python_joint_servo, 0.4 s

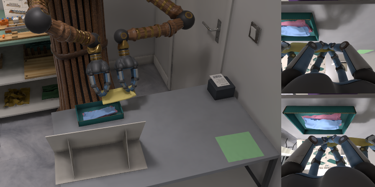R joints 22 101 -133 140 39 -81 102, 512 -123 126, 53 -14 -83, 75 53 39, 4, tips 0 -11 178, 12 -1 178, -1 13 178, -13 2 178. L joints 42 64 -110 134 25 -89 35, 551 23 127, 53 -14 -84, -39 84 -38, 8, tips 0 13 178, 13 1 177, 1 -14 178, -13 -1 178. Torso joints 345. Base. Camera 1887 -675 1296, -68 39 -62, 50 86 -1
right.servo_j([0.378, 1.763, -2.328, 2.440, 0.680, -1.418, 1.774])
right.gripper.move(0.004)
right.move_thumb(0.000, -0.011, 0.178)
right.move_index(0.012, -0.001, 0.178)
right.move_middle(-0.001, 0.013, 0.178)
right.move_ring(-0.013, 0.002, 0.178)
left.servo_j([0.727, 1.123, -1.921, 2.335, 0.442, -1.551, 0.603])
left.gripper.move(0.008)
left.move_thumb(0.000, 0.013, 0.178)
left.move_index(0.013, 0.001, 0.177)
left.move_middle(0.001, -0.014, 0.178)
left.move_ring(-0.013, -0.001, 0.178)
torso.move(0.345)
base.move(0.000, 0.000, 0.000)

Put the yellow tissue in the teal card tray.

right.servo_j([0.612, 1.756, -2.324, 2.460, 0.623, -1.316, 1.595])
right.gripper.move(0.000)
right.move_thumb(0.000, -0.008, 0.176)
right.move_index(0.007, 0.000, 0.176)
right.move_middle(0.000, 0.008, 0.175)
right.move_ring(-0.009, 0.000, 0.176)
left.servo_j([0.534, 1.114, -1.834, 2.212, 0.538, -1.583, 0.652])
left.gripper.move(0.000)
left.move_thumb(0.000, 0.012, 0.177)
left.move_index(0.011, 0.000, 0.176)
left.move_middle(0.000, -0.012, 0.176)
left.move_ring(-0.009, 0.000, 0.176)
torso.move(0.346)
